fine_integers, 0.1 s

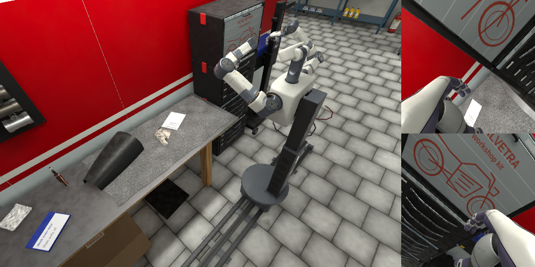R 460 -466 506, 17 -8 -98, 98 5 17, 57, tips 15 10 124, 24 80 125, 6 84 125, -10 40 67, -21 39 60. L 511 -3 491, 11 20 -97, -99 7 -10, 72, tips 15 -4 125, 24 -90 125, 6 -92 125, -10 -40 66, -21 -39 59. Base. Camera -348 1173 1250, 51 -48 -71, -72 -70 -4
45998,-46606,50607,20446,21364,940,5702,1492,986,12441,2365,8007,12548,603,8369,12542,-1000,3996,6658,-2101,3870,5976,51099,-286,49126,-20026,21184,1059,7223,1509,-383,12482,2376,-9017,12537,580,-9196,12535,-1003,-4037,6556,-2116,-3914,5935,0,0,0

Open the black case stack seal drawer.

50832,-44639,48859,19419,20750,1556,4311,1499,1753,12450,2364,7633,12541,604,7619,12542,-1007,4018,6642,-2069,3859,5980,54235,1049,46591,-18855,20450,1527,7418,1512,-194,12448,2392,-9198,12533,585,-9180,12536,-1002,-4030,6666,-2101,-3910,5891,-1,-1,0
